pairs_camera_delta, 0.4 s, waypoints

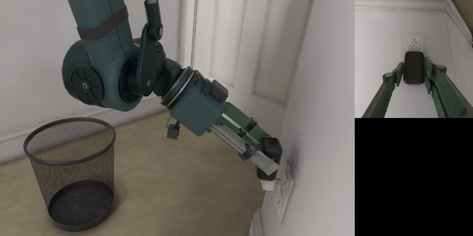R 175 74 550, 78 60 17, 16 -45 88, 52. Camera 727, 4 -89 -46

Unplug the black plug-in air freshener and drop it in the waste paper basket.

position x=-147 y=-35 z=+54 rotation rx=-0.2 ry=-20.2 rz=+3.3 grip=-23
